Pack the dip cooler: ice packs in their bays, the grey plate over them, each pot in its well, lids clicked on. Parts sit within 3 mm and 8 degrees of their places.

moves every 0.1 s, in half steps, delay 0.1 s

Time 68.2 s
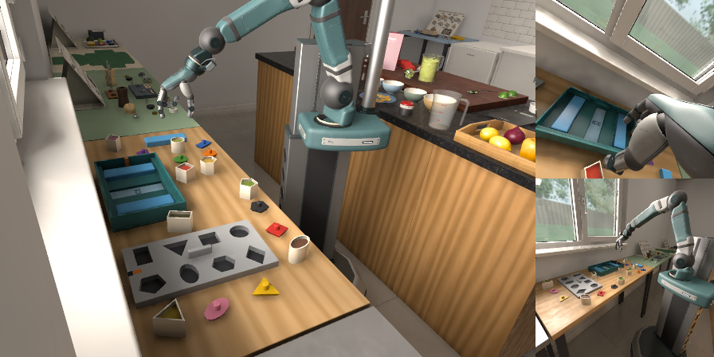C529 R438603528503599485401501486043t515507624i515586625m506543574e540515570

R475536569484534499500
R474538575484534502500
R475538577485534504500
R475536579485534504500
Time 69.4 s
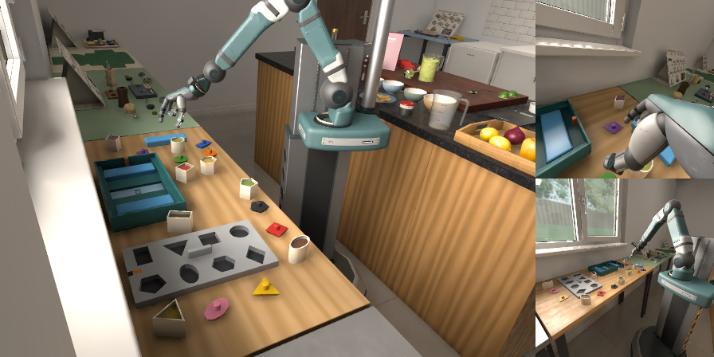C529 R422627574471586458418500557043t515507624i515586625m506543574e525522581

R470550596485532517500
R470552599485532517500
R470558596487530515500
R475562587489524516500
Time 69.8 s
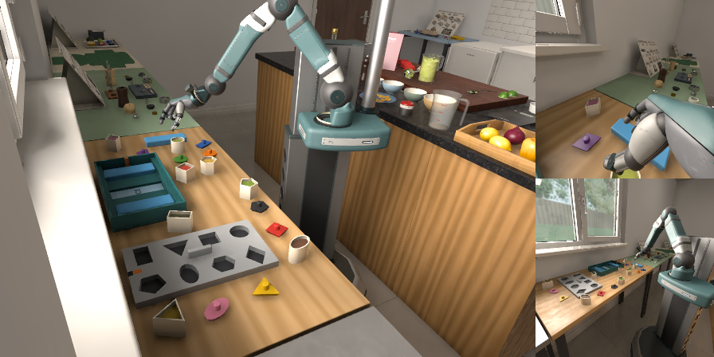C529 R415638593453577458434500575043t515507624i515586625m506543574e514529588

R482556562494516512500
R491544537496510505500
R498524517
hold
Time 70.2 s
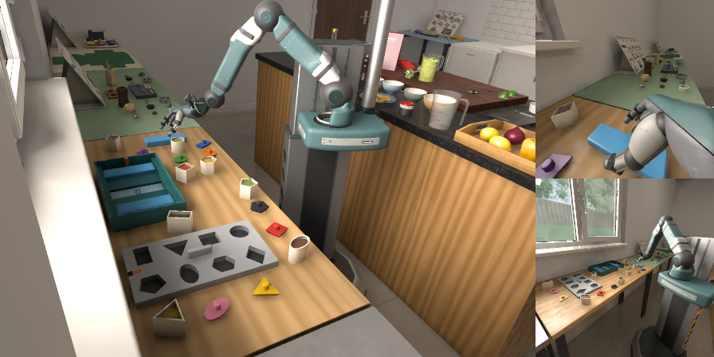C529 R410649606442571460444500583043t515507624i515586625m506543574e505539594

R500500503501500502500
hold
hold
hold
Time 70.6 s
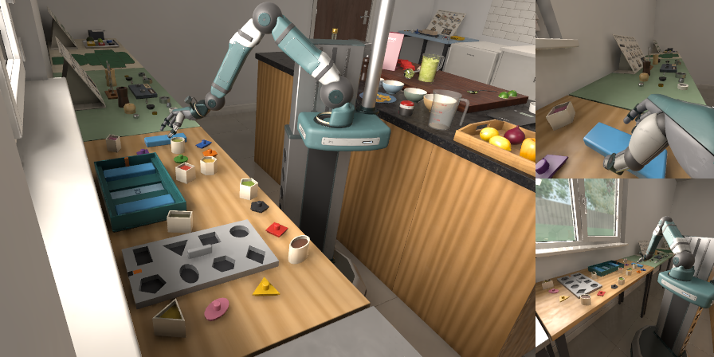C529 R410650607441571461444500583043t515507624i515586625m506543574e504540595

hold
B500500496
B501500488
B501500482
B501500486
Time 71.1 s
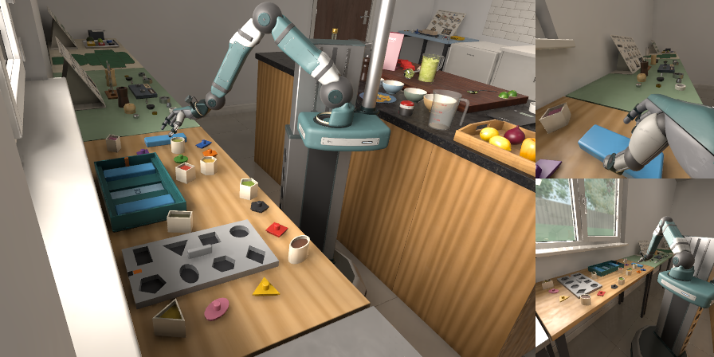C529 R411650611440571462446500584043t515507624i515586625m506543574e504540596

hold
hold
R500498497 B500500500
R499490488500498500500
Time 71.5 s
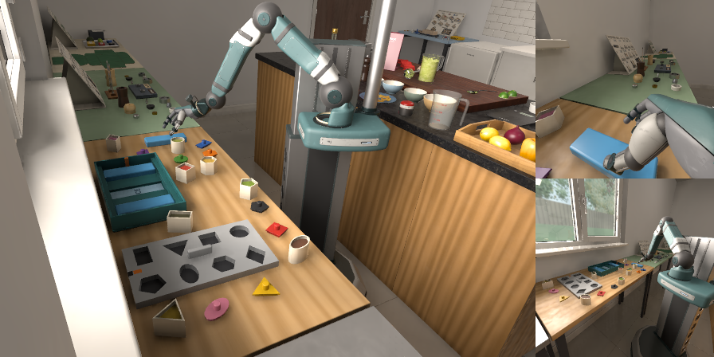C529 R411650613440571463448500585043t515507624i515586625m506543574e504540597

R497484477500496500500
R498496474500496500500
R499512476500496500500
R498514484
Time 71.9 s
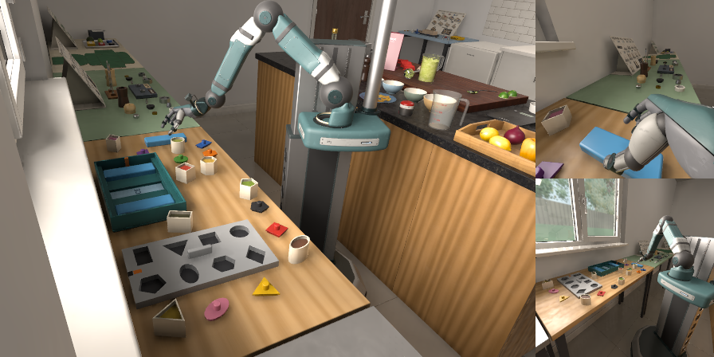C529 R410649609441571462446500584043t515507624i515586625m506543574e505539595

hold
hold
hold
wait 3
R502514499
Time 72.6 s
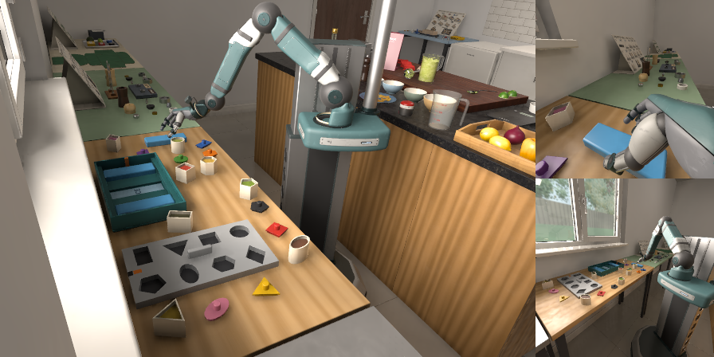C529 R410650607441571461445500583043t515507624i515586625m506543574e504540595

R502528499t500504500i500495500
R500534500
R500532500500500500500t500504500i500495500
R500520500t500504500i500495500
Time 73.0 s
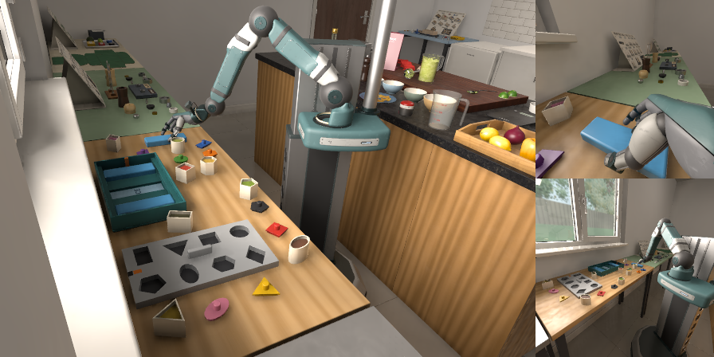C529 R410655607441571461445500583037t515510624i515582625m506543574e501543595

Ri500495500
Rt500503500i501500500
Rt500503500i500502500
Ri501495500
Rt501510499i501487499m500500498
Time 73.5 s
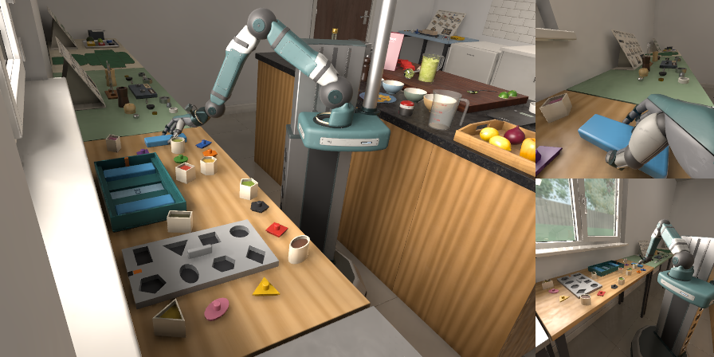C529 R410657607441571461445500583033t515514625i515580626m506543574e500545595

Rt502517498i502480497m500500497
R500496500t502520497i502481496m500500497
R500482500t502522496i502479496m500500497
R500462500m500500497
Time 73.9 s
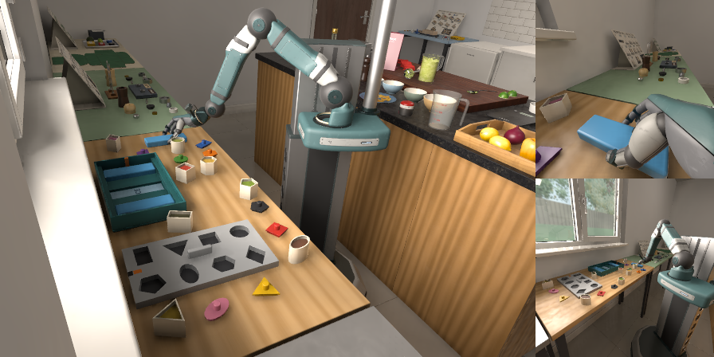C529 R410657607441571461445500583030t515515625i516576625m506543571e500545595

R499434498m500500497
R494414499m500500497
R486404501
R474404502i502479495m500500497
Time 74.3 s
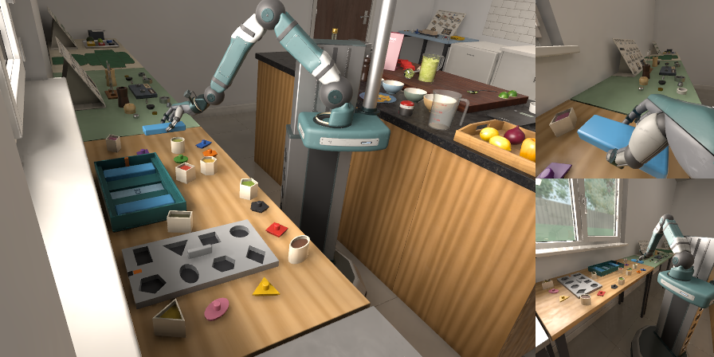C529 R409642607441571461445500583030t515516624i515577626m506543567e506537594

R464406502500498500500
R460408500
R458408502t502520496m500501498
R458410502
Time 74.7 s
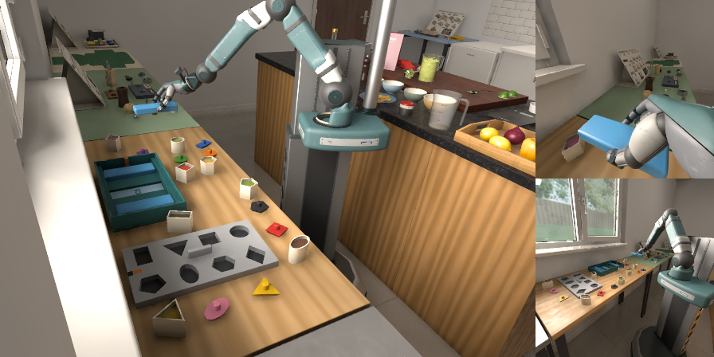C529 R402622608441571461444500583030t515515624i515577625m506544565e514529592

R458412502500498500500
R461418502
R470434503
R481456502
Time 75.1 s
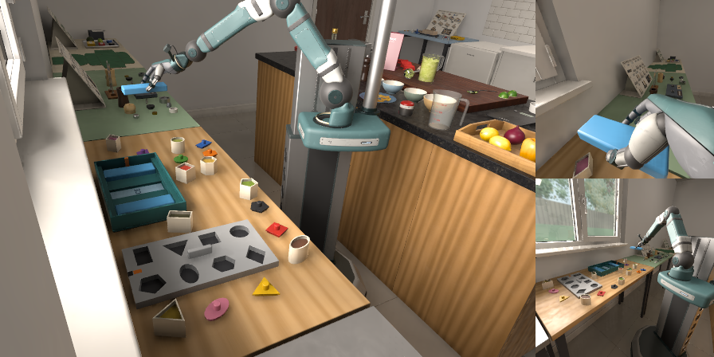C529 R393604609442571460444500583030t515515624i515576625m506544563e517527591

R490478500
hold
hold
hold
hold
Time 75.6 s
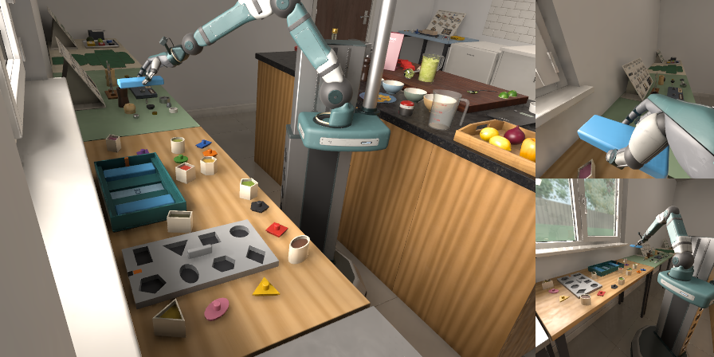C529 R391600609442571460443500582030t515515624i515576625m506544563e517527590

B499500501
B495500511
B488500528
B481499545
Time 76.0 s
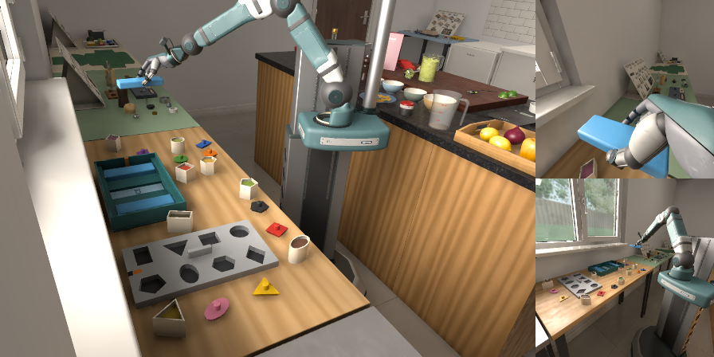C529 R391600606443571459442500581030t515515624i515576625m506544563e517527591

R500500500 B477499554
B476499552
B480499543
B488500528
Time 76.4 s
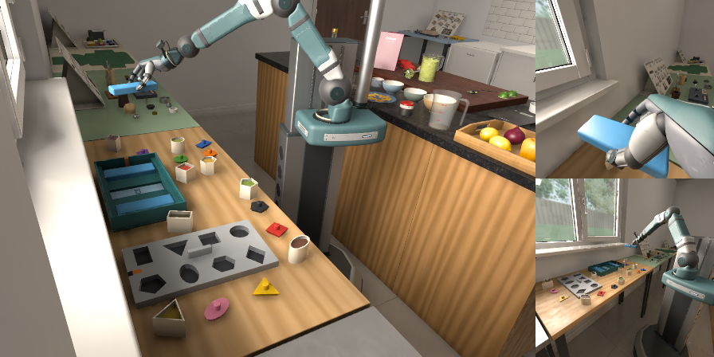C529 R390600588450571450430500571031t515515624i515576625m506544563e517527592

R502498499 B498500512
R502498499 B509500510
B522500521
R502498496 B535501535
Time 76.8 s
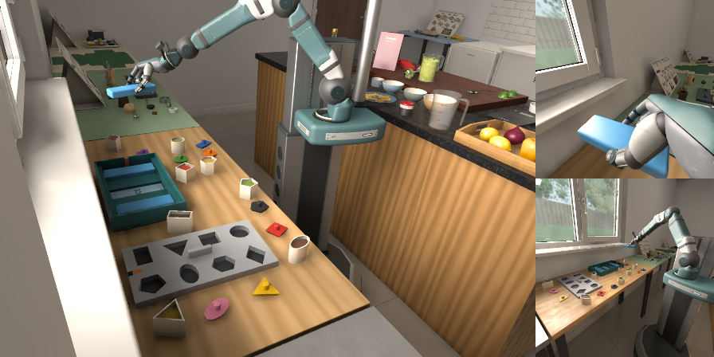C529 R391600581452571448427500568030t515515624i515576625m506544563e518527592

B546502546
B554503553
R502498499 B560503557
B564504559
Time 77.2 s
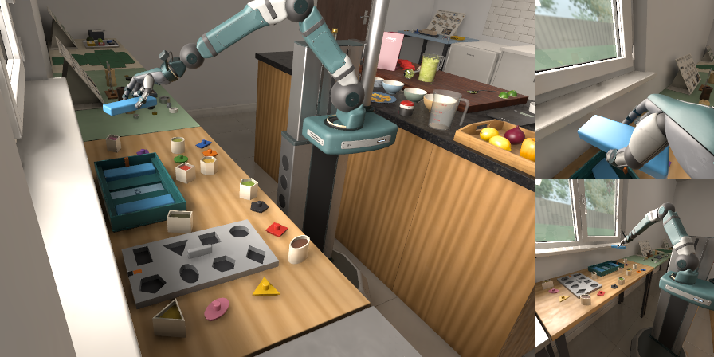C529 R403600537460571442418500557030t515515624i515576625m506544563e526527569

B564504560
B562504557
B557503551
B550503545
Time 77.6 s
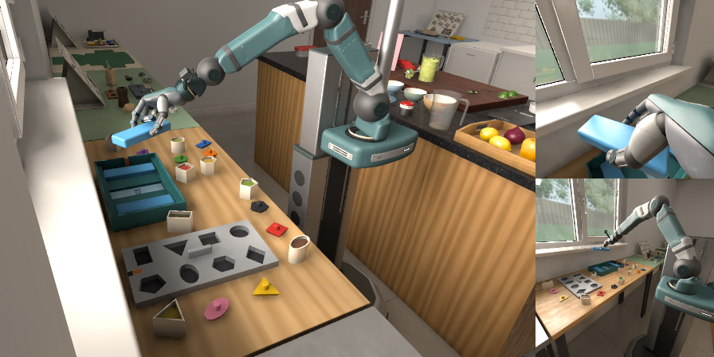C529 R427601485470571436409500542031t515515624i515576625m506544563e543527537

R501498502 B540502536
B529501524
R498498504 B515501512
R496498505 B507501501
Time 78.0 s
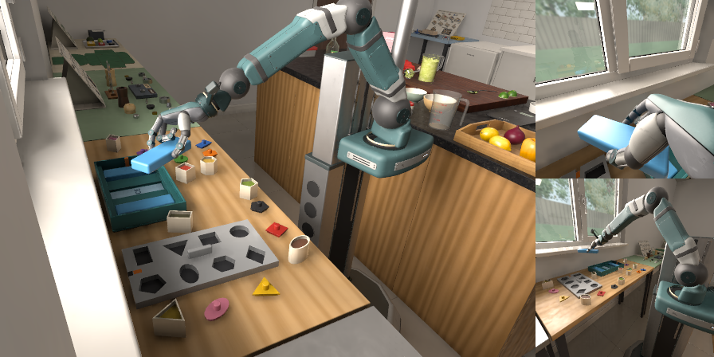C529 R445600458476571433406500533031t515515624i515576625m506544563e557527519

B509501488
B519500474
B531500459
R503498498 B540499447
